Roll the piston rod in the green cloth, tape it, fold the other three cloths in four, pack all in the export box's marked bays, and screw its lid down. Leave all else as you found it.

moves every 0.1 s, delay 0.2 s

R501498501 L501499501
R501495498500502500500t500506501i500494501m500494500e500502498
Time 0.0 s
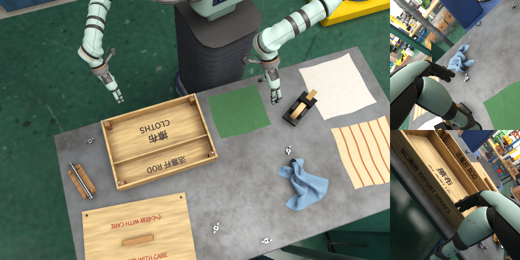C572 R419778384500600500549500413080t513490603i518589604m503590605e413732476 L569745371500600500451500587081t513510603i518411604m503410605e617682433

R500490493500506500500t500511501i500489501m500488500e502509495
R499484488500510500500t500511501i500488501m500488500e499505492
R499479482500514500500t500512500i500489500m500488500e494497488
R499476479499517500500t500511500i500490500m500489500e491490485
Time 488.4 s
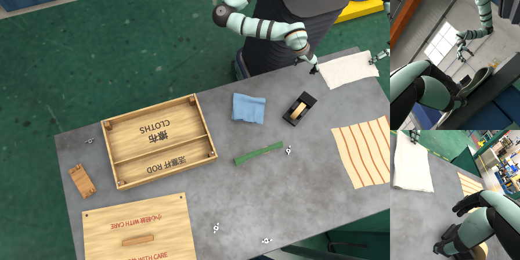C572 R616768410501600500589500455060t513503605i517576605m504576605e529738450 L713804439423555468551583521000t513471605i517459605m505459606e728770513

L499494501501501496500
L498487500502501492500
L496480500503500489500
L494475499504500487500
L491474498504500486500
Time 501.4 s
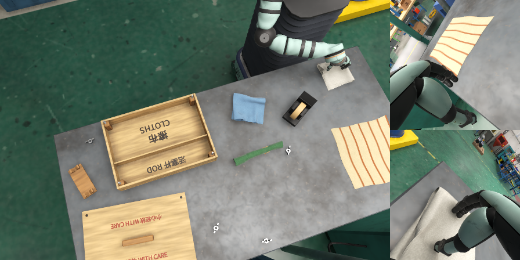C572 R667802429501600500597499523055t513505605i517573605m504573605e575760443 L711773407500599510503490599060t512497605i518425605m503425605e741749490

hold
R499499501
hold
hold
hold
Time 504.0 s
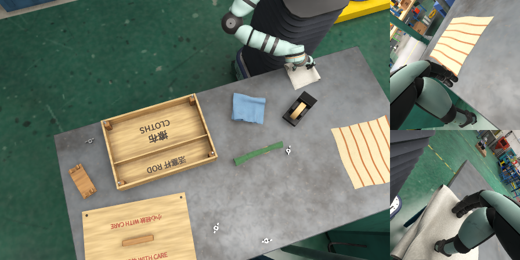C572 R625802428501600500597499525055t513505604i517573605m504573605e538752454 L711773407500599510503490599060t512497605i518425605m503425605e741749490

R478499495e488494507
R479499496t500500501e488493506
R479499496e489492506
R479498497e489492506
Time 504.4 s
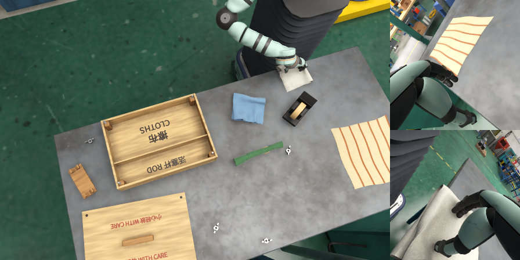C572 R615803426501600500597499524055t513505604i517573605m504573605e533749457 L711773407500599510503490599060t512497605i518425605m503425605e741749490

R478499498
R478499498
R479499499
R484499500
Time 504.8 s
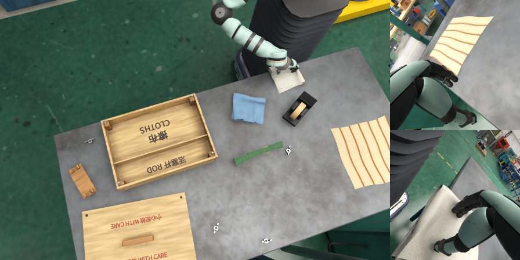C572 R605802424501600500597499524055t513506605i517573605m504573605e527745460 L711773407500599510503490599060t512497605i518425605m503425605e741749490

R491499501
R496499501t500500499
hold
hold
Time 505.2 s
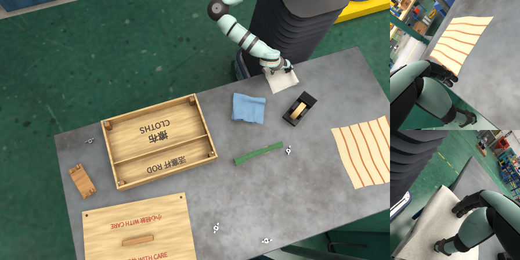C572 R601802424501600500597499524055t513506605i517573605m504573605e525743461 L711773407500599510503490599060t512497605i518425605m503425605e741749490

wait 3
R501499502
Rt500500501
R501499502
hold
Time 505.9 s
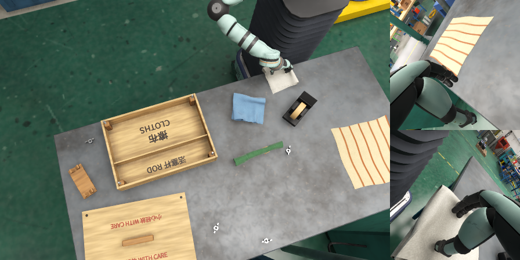C572 R601803424501600500597499524055t513505604i517573605m504573605e525743462 L711773407500599510503490599060t512497605i518425605m503425605e741749490

hold
hold
R501495501t501497500i500503500m500503500 L498502493500499500500
R502491501 L494507484500498500500
R503487500t500497500 L491512474500497500500
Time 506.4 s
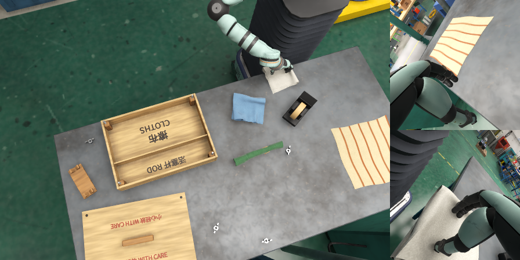C572 R601802424501600500597499524055t512505605i517573605m504573605e525743461 L711773407500599510503490599060t512497605i518425605m503425605e740749489

R503483500t500499500 L488515467500496500500
R504481500 L487516464500496499500
R507480500500501500500 L488516464500496499500
R515479498500506500500 L489514468500496500500
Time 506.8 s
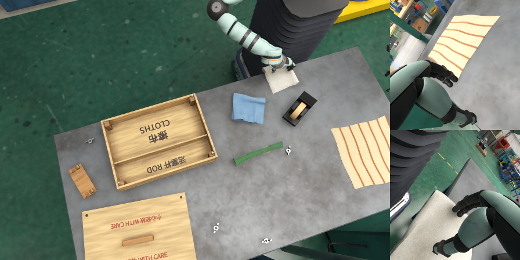C572 R602797424501600500597499524060t513503605i517576605m504576605e524740459 L707780394499599512498488599060t512497605i518425605m503424605e730747479

R523477496500511500500 L491511475499497500500
R529479496500514500500 L495506485499498500500
R531483496500516500500 L499501494
R532484495500517500500
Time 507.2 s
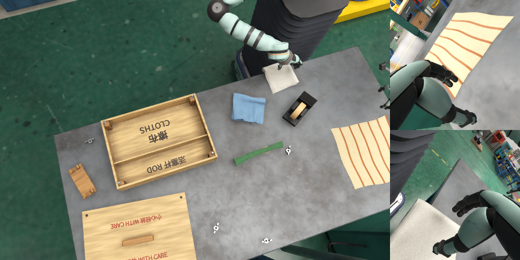C572 R611787422500600500599500510060t513503605i517576605m504576605e526738454 L702786380499599513493487599060t512497605i518425605m503424605e720742470

R532485495500516499500e519512486
R531485495500516499500e522513486
R531486494500517500500e524511485 L500499501
R530487492500517501500e527509483
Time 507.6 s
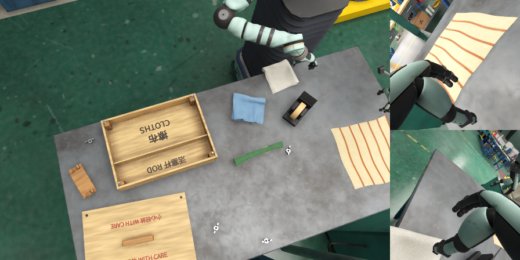C572 R623782420501600500599499489060t513503605i517576605m504576605e534742448 L702786380499599512493488599060t512497605i518425605m503424605e720742469

R529489490500517501500
R528492486500517500500
R526494481500516501500
R524497477500516501500
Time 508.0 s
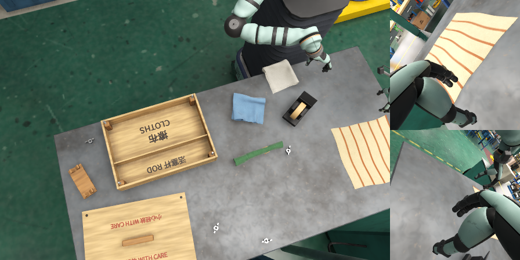C572 R636777415499600501593501463060t513503605i517576605m504576605e547746440 L702786380499599512493488599060t512497605i518425605m503424605e720742469

R523500474501516501500
R522501472501517502500
R521502471501517502500
R521503469501516502500
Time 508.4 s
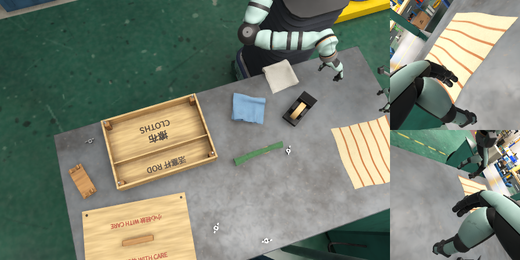C572 R647777404498600503581504442060t513503605i517576605m504576605e561747434 L702786380499599512493488599060t512497605i518425605m503424605e720742469

R520505466501515502500
R516508463501513502500
R511511461501510501500
R508513460501509501500
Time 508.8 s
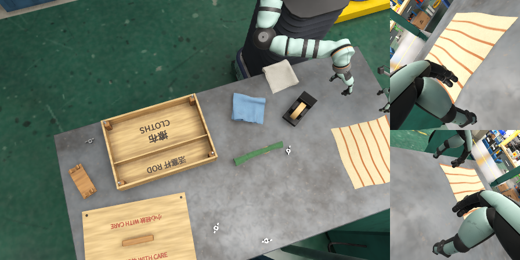C572 R656779390495600506565508424060t513503605i517576605m504576605e576745429 L702786380499599512493488599060t512497605i518425605m503424605e720742469

R506513462501508501500
R504509471501505501500
R502505483500503501500
R500502492 L500498502
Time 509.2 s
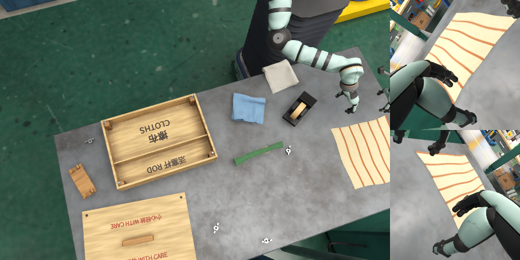C572 R660785373494599510555512417060t513503605i517576605m504576605e588741427 L702786379499599512493488599060t512497605i518425605m503424605e720742469

hold
hold
hold
hold
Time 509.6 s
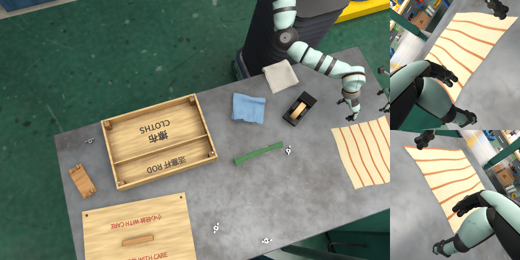C572 R661786369493599510553512416060t513503605i517576605m504576605e590740426 L702786380499599512493488599060t512497605i518425605m503424605e720742469

hold
B504500500
B515500500
B527500501
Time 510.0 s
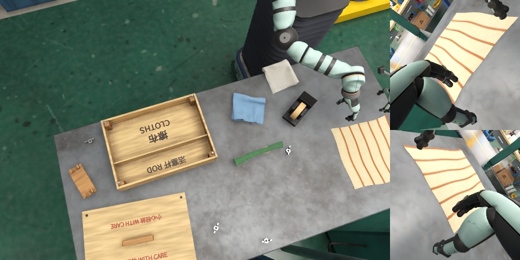C572 R661786369493599510553512416060t513503605i517576605m504576605e590740426 L702786379499599512493488599060t512497605i518425605m503424605e720742469

R502502496501500500500 B532500501
B529500500
B517500500
hold
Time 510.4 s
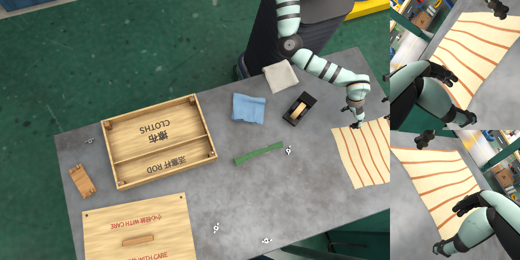C572 R665787356493599511553513416060t513503605i517576605m504576605e594740414 L707788366499599513493487599060t512497605i518425605m503424605e724742457

hold
hold
hold
hold
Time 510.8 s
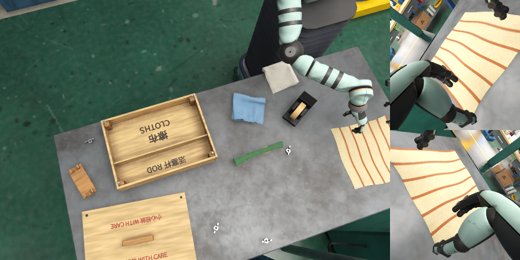C572 R665785358494599509553511416060t513503605i517576605m504576605e593741413 L706785368499599511493489599060t512497605i518425605m503424605e725742457

hold
R500500499
hold
hold
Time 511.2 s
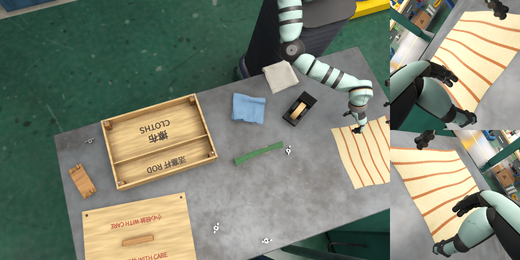C572 R666787355493599511553512416060t513503605i517576605m504576605e594740413 L707787366499599512492488599060t512497605i518425605m503424605e724742456

R499502503 L500502503
R500510500500502500500 L501510500500501500500
R501518498500503500500 L502518499500503500500
R501522499500503500500 L502522499500503500500
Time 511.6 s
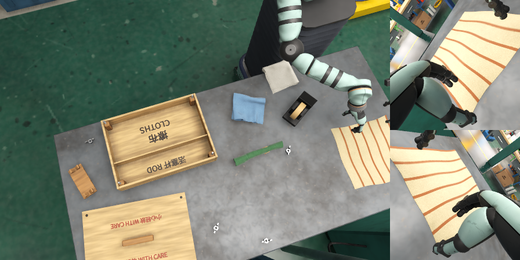C572 R665788356494599510552512416060t513503605i517576605m504576605e595741414 L707789367499599512493488599060t512497605i518425605m503424605e724742456

R502523500500503500500 L502523500500503500500
R501521500499503500500 L502521501499503499500
R500516501499502500500 L501516501499503499500
R500509501 L500509501
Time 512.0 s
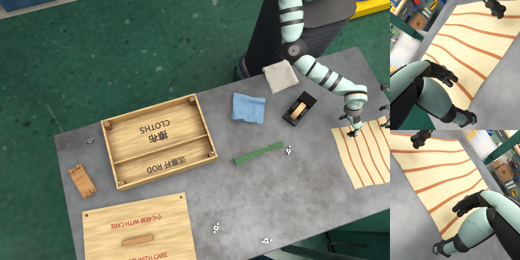C572 R666799355494599511548512413060t513503605i517576605m504576605e598744416 L708799366500599512498488599060t512497605i518425605m503424605e721743456

R500503501500501500500 L500503501
hold
hold
hold
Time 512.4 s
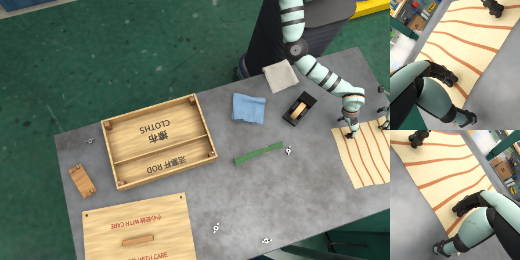C572 R666802355494599511547512413060t513503605i517576605m504576605e600744417 L708802365500599512499488599060t512497605i518425605m503425605e720743455

hold
hold
L500498503
R499498501
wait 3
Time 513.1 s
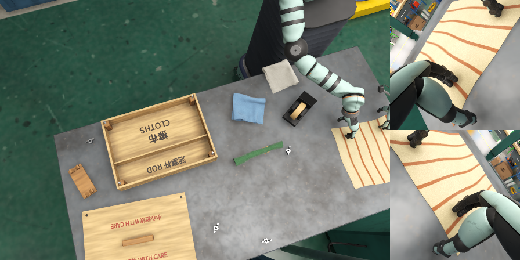C572 R666802355494599511547512413060t513503605i517576605m504576605e600744416 L709802366500599512499488599060t512497605i518425605m503424605e720744456

B492500500
B477500500
B462500500
B451500500
Rm500499501 B446499500
